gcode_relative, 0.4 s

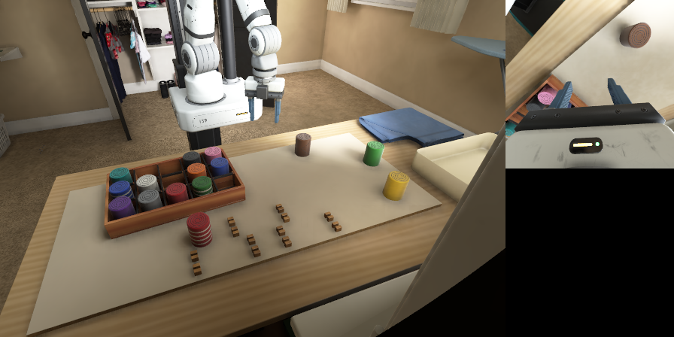R 392 117 179, 0 0 -100, 56 83 0, 68. Base. Camera 1115 -190 559, -76 27 -59, 36 93 -2

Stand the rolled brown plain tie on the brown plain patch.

G91 G1 X5.9 Y93.8 Z-19.9
